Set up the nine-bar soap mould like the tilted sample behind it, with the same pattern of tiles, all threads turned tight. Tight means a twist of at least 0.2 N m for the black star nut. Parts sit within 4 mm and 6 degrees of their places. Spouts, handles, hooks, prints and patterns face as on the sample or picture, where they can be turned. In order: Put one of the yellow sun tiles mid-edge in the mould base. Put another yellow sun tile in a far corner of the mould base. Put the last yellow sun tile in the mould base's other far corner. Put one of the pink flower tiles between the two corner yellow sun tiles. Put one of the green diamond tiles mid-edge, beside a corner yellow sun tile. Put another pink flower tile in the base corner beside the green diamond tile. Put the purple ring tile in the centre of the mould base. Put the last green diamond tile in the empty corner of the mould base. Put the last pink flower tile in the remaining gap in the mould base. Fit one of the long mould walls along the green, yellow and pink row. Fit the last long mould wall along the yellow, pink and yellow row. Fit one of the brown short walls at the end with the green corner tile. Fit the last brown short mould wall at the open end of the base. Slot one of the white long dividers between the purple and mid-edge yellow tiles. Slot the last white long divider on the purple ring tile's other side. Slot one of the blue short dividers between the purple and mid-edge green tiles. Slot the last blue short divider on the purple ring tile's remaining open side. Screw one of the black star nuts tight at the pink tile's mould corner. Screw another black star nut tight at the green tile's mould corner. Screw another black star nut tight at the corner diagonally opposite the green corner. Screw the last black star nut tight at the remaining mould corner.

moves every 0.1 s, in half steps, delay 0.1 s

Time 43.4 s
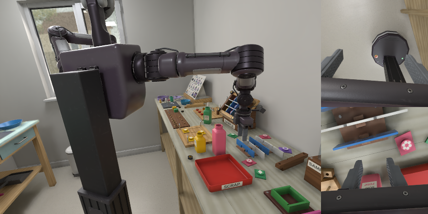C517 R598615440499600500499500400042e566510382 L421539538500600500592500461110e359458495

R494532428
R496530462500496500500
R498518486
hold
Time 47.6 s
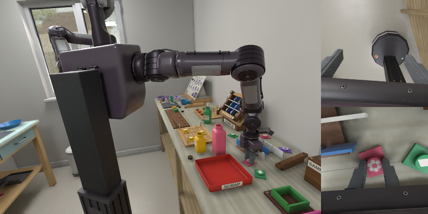C517 R597636423500600500507500400028e566512381 L420539538500600500592500461110e359458495

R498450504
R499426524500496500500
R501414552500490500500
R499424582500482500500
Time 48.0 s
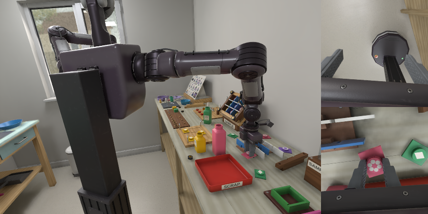C517 R598624427500600500510500400028e564510377 L420539538500600500592500461110e359458495

R496446610499472502500
R492468623499464502500e529504590
R482484625500460500500
R470490623501454498500
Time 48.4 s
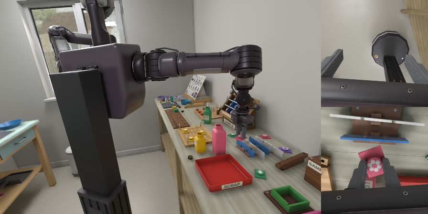C517 R597614451499600500532500405028e568511388 L421539539500600500592500461110e359458496

R454496615501450498500
R440496611501446498500
R429498603500442500500e495500596
R415498594500442500500
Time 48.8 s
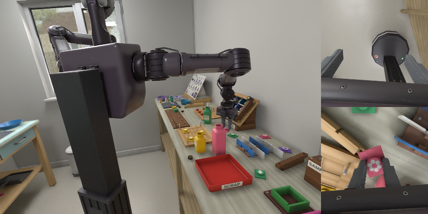C517 R586613477500600500566500425028e570512409 L420539538500600500592500461110e359458496

R404498584502444501500
R395498573502448501500
R387500560500452500500
R381506546500458500500
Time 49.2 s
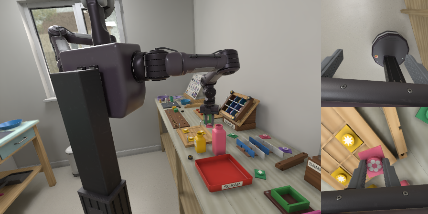C517 R565613495500600500591500458028e568512425 L420540539500600500592500461110e359458496

R379514536502464501500e476506562
R388526527502470501500
R403536519500478500500
R437542511500488500500
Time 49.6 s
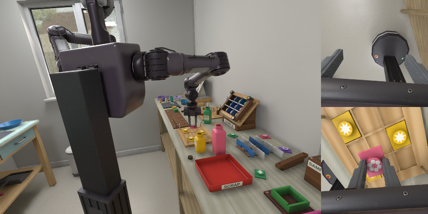C517 R540618502500600500599500483028e563514438 L420540539500600500592500461110e359458496

R470536503500494500500
R492522498
hold
hold
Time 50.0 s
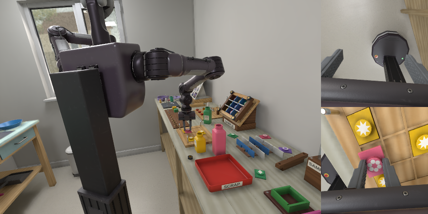C517 R534625504500600500599500488028e559519444 L420540539500600500592500461110e359458496

hold
hold
hold
hold
hold
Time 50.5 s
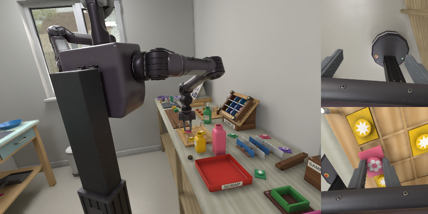C517 R534624504500600500599500487028e559519444 L420540539500600500592500461110e359458496

R500498496
hold
hold
hold
R501508498
